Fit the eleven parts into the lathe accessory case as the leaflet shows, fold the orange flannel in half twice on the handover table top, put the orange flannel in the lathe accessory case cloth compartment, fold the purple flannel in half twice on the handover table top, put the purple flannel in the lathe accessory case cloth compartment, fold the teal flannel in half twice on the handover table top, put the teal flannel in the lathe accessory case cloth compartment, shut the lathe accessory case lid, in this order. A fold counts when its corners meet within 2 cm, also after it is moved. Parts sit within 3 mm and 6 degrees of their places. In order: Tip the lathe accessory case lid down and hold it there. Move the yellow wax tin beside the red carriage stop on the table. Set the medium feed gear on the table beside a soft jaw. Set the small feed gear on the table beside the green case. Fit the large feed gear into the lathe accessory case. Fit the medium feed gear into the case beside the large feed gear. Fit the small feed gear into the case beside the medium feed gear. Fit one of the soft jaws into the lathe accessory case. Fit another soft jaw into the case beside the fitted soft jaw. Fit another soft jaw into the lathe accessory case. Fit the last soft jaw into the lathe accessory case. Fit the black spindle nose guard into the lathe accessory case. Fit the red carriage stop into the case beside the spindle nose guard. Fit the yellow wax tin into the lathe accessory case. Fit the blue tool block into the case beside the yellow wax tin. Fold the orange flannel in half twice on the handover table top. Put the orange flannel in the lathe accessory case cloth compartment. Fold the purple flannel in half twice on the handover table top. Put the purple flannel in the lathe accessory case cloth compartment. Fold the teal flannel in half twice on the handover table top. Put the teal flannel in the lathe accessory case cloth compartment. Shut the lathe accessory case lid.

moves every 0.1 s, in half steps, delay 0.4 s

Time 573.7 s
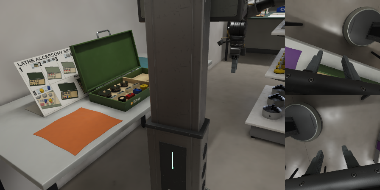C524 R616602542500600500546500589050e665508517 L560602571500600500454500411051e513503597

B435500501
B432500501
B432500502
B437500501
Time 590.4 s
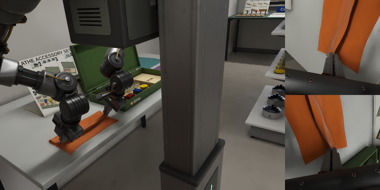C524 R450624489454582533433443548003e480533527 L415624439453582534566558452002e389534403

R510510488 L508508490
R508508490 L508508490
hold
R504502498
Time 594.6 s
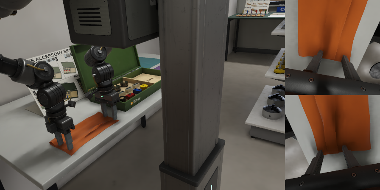C524 R456628484502600498419503558051e479527532 L419628434502600499581498442050e380523400

R500506500 L500506500
hold
R500502500
hold
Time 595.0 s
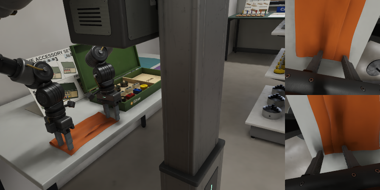C524 R459628482506600496419507558051e480528531 L419628433506600496581493442050e380524400

hold
R504500498 L504502496
R508502494 L508502494
R510502492 L510502492
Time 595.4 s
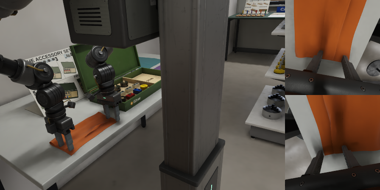C524 R459629482506600496419507558051e480528531 L419629433505600496581494442050e380524400

R510502492 L510502492
R510502494 L510502492
R510502494 L510504492
L508504494
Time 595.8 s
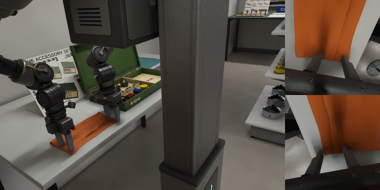C524 R459629481506600496419507558051e480528531 L420629433505600497581494442050e380524400

hold
hold
hold
R502490500 L502492498e496490506
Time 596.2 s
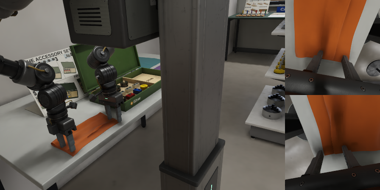C524 R461629480505600496419507558051e481529531 L421629432505600497581494442050e380525399

R500480502500500500497 L500482498498500498497
R488478508 L490478506500500500500
R478484514500500502494 L480484514502500502493
R468492522502500502500 L470492522502500504500
R460496530504500502497e486482502 L460496528502500504495
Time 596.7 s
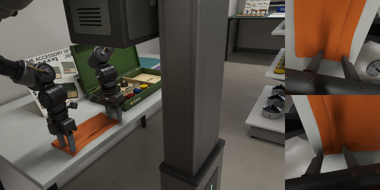C524 R461629480505600496419507558051e481529531 L422629431505600497581494442050e380524399

R456498532504500504500e486480502 L456498532504500504500
R456500532502500504497 L458500532504500504500
R456500530502500504500 L466504526504500504500
R458500530502500504500 L474506520502500504500
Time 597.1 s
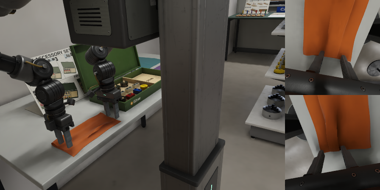C524 R458625482504600497419506558045e480526533 L418625434504600497581495442043e379521400

R466502526502500504500 L484512510
R472506522 L494518504500500502497
R484512512502500502500 L500518498
R494518504502500502497 L502516498
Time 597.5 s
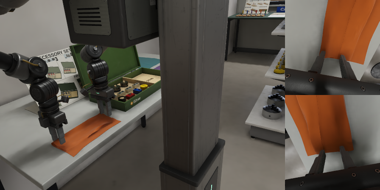C524 R449625489502600499419503558039e477523533 L410625440501600500581499442038e378519401

R500518498 L502512500
R502516498500500500500 L502510500
R500512500 L500506500
R500510500
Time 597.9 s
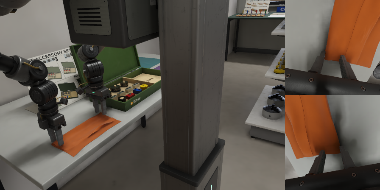C524 R443626493500600500419500558039e476522532 L408628441500600500581500442035e379521402

R500506500
hold
hold
R500504500500500500493 L500506500500500500493
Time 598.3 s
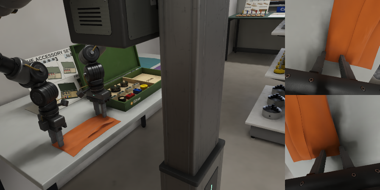C524 R443630493500600500419500558036e476524531 L408630441500600500581500442035e380522402

hold
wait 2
R498504502500500500495 L498506500502500500495
hold
hold
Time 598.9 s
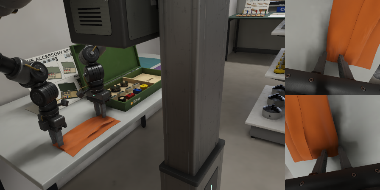C524 R443630493500600500419500558029e476525530 L408630441500600500581500442029e380522402

L498506500
R500506502500500500494 L498506500500500500494
hold
hold
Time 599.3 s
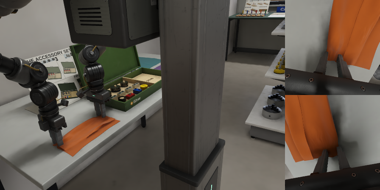C524 R443630493500600500419500558024e476525530 L408630441500600500581500442024e380522402

hold
R500506502500502500495 L498506500500500500494
hold
hold
hold
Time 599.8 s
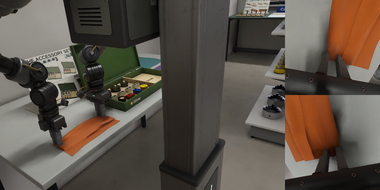C524 R443630493500600500418500558019e476525530 L408630441500600500581500441019e380522402

R500506502500500500495 L498506500500498500496
hold
hold
hold
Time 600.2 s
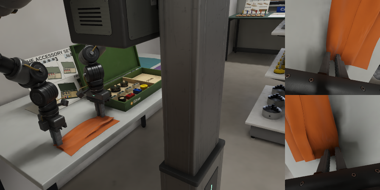C524 R443630493500600500419500559015e476525530 L408630441500600500581500441013e380522402

R500506502500500500497 L498506498500500502497
R500506502500500500497
R502504502500500500503
L498506498498500500500
R502506502502500500495 L498506498498500500495
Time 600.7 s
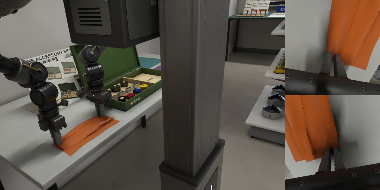C524 R443630493500600500419500558010e476525531 L408630441500600501581500442010e380522401

hold
hold
hold
hold
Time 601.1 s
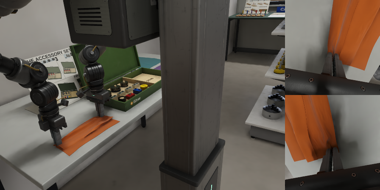C524 R443630493500600500419500558005e476525531 L408630441500600501581500442005e380522402

hold
R502506502500500498510
hold
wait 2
R502504500500500500508
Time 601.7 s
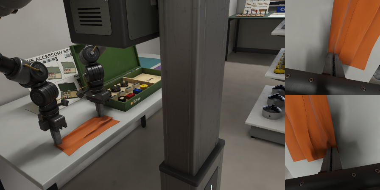C524 R443630493499600500419499558002e476525531 L408630441500600500581500442003e380522402

hold
hold
hold
R502506502500500500509
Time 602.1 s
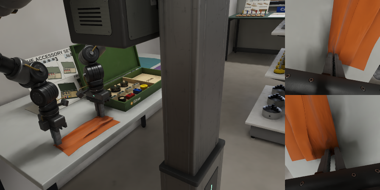C524 R443630493500600500419500558012e476525530 L408630441500600500581500442003e380522402

hold
hold
hold
hold
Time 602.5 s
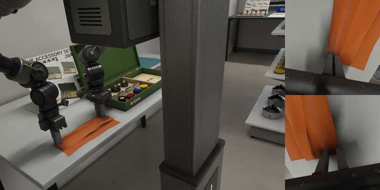C524 R443630493500600500419500558027e476525530 L408630441500600500581500442003e380522402

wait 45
R502504500500500498508
hold
hold
R502504502
hold
hold
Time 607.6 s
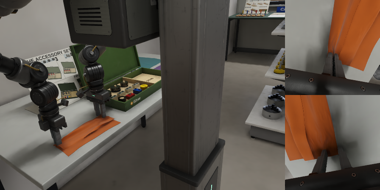C524 R443630493500600500419500559029e476525530 L408630441500600500581500442003e380522402

R502500502
R502494502
R498490504
R492490504498500498500
R490494506496500496504
R488498508496500496500
R490502506498500496500
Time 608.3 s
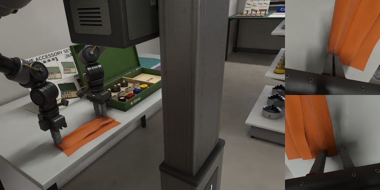C524 R443629493500600500419500559037e476525531 L408630441500600500581500442003e380522402

R494506502
R498508500
R500508500
R500508500
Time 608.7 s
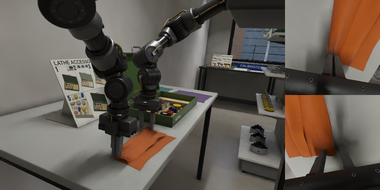C513 R514582460503600498411503545040e542478501 L489584402500600500589500455003e467476359

R500510502
hold
R500504500
hold
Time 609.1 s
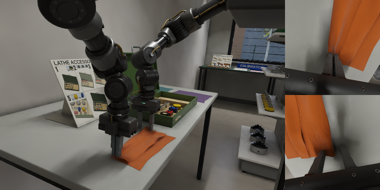C513 R513584460504600498411504545041e541478500 L489584402500600500589500455003e467476359

hold
R500494500e495490503
R500486500
R500482498
R505486495500500502497 L498506498500500500500
R509492493501500504500
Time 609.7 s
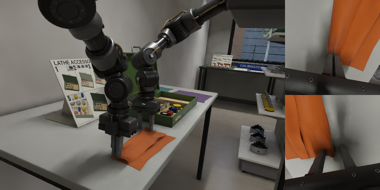C513 R513585460504600498411504545041e541479499 L489584402500600500589500455003e467476359

R513498492503500505496
R513502492
R509506493502500502500
R505508497
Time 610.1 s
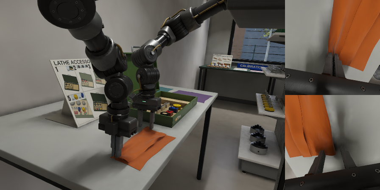C513 R513582459503600498411504545041e541477501 L489584402500600500589500455003e467476358

R504510499
R502510498
R500512498
R500512498
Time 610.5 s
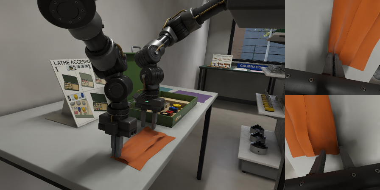C513 R516582458500600500411500545037e542478501 L489584402500600500589500455003e467476358

R500510500
R502506500
hold
hold
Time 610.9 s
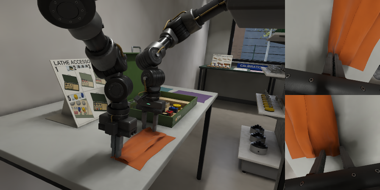C513 R517584457500600500411500545037e542479501 L489584402500600500589500455003e467476358

hold
R502506498500500500504
R504506499500500500507
R507506497
R506506499500500500505
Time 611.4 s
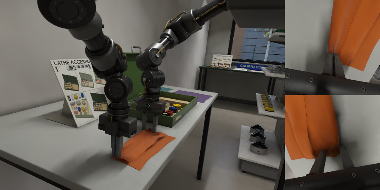C513 R517584457500600500411500545036e543479501 L489584402500600500589500455003e467476358

R506506499
R506506499500500500504
R507506497
hold
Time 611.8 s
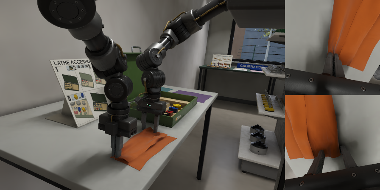C513 R517584457500600500411500545048e543480501 L489584402500600500589500455003e467476358

R504506499
hold
hold
hold
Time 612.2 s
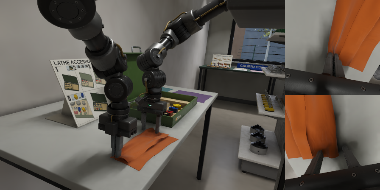C513 R518584456500600500411500545051e543480501 L489584402500600500589500455003e467476358

R502496500
R502486500
R500478500
R496476501500500500494
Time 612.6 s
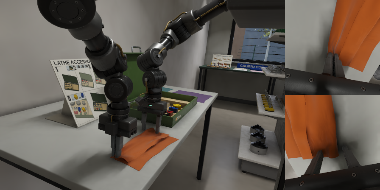C513 R518584456500600500411500545051e543480501 L489584402500600500589500455003e467476358

R482482509
R467492517498500498487
R456498521499500496500
R454500521499500496500
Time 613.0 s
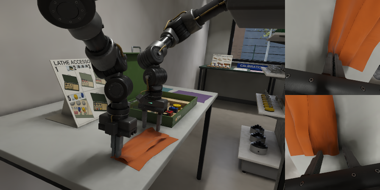C513 R519581456500600500411500545052e543479502 L489584402500600500589500455003e467476358

R463504516499500496500
R474508512e486494486
R487514506
R493516503500500500497
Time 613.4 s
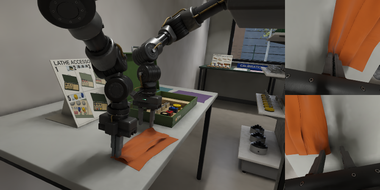C513 R512580460502600499411502545039e541476502 L489584402500600500589500455003e467476358

R500518502
R500516500
R507510497
R511504494
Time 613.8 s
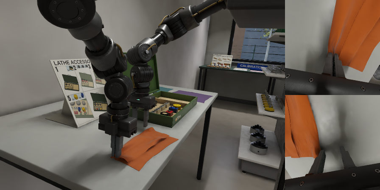C513 R507581462503600498411504545039e538475499 L489584402500600500589500455003e467476358

R513502494
R513502492
R515502494
R513500492
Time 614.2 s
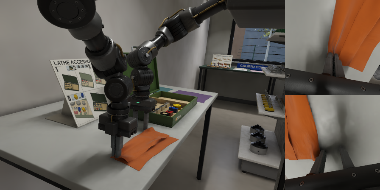C513 R508584462504600498411504545036e539477498 L489584402500600500589500455003e467476358

R513500494
R513500492
R513500492
R511500492
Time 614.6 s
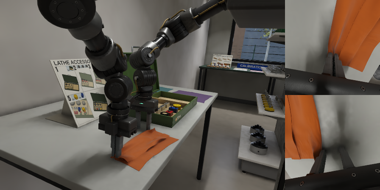C513 R511584460504600498411504545036e540478499 L489584402500600500589500455003e467476358

R511500494
R513500494
R513500494
R513502494
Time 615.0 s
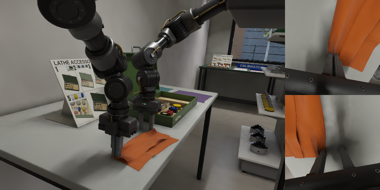C513 R514584459504600498411504545036e541479499 L489584402500600500589500455003e467476358

R509502495
hold
hold
hold
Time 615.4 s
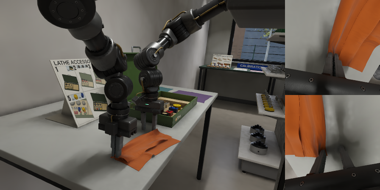C513 R517584457504600498411504545036e542479500 L489584402500600500589500455003e467476358

R500488500
R500478500
R502474498500502500500
R507480493500508500500
R519488483502516502500
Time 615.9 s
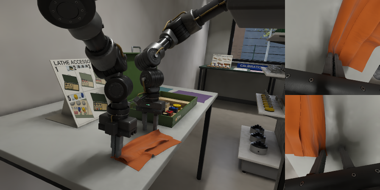C513 R518584457504600498411504545036e542480500 L489584402500600500589500455003e467476358

R530498474502522502503e506510499
R535502471502526502500
R533504471502526502500
R524508479502518502500
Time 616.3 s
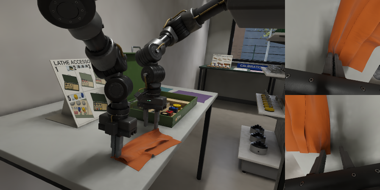C513 R519579456503600498413504548036e542478502 L489584402500600500589500455003e467476358

R514514490502510502500
R505518497
R502520498
R498516500
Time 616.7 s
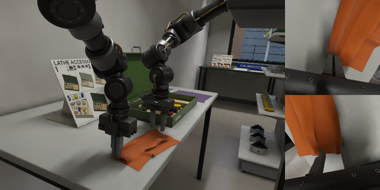C513 R526580450501600499422501563039e544481501 L489584402500600500589500455003e467476358

R498510500
R498508500500500500497
R500510500500500500496
R500508500500500500509
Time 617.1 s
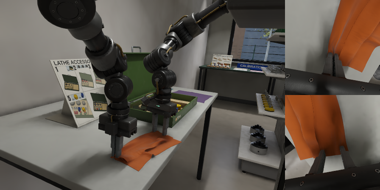C513 R527583450500600500424500565039e546484500 L489584402500600500589500455003e467476358

hold
hold
hold
hold
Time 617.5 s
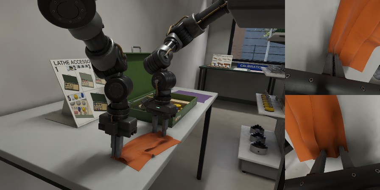C513 R527584450500600500424500565035e546484500 L489584402500600500589500455003e467476358

hold
R498508502498500498504
R497508504498500498508
R497508504500500500500
R497508506500500500504
R495508505
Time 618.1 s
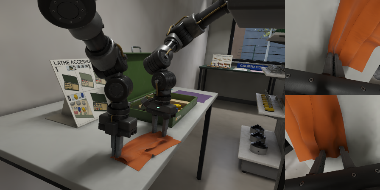C513 R527584449500600500424500565037e546484500 L489584402500600500589500455003e467476358

R495508507500500500505
R495508505
R497508506
hold
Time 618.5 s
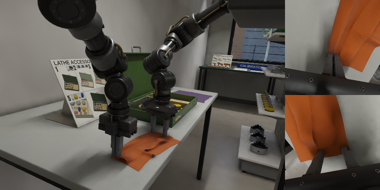C513 R526584450500600500424500565048e546484500 L489584402500600501589500455003e467476358

hold
R497508504500500498496
hold
hold
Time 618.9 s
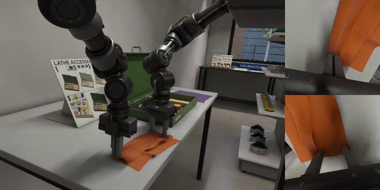C513 R526584450500600500424500565052e546484500 L489584402500600501589500455003e467476358

hold
R502508502500500500496
hold
hold
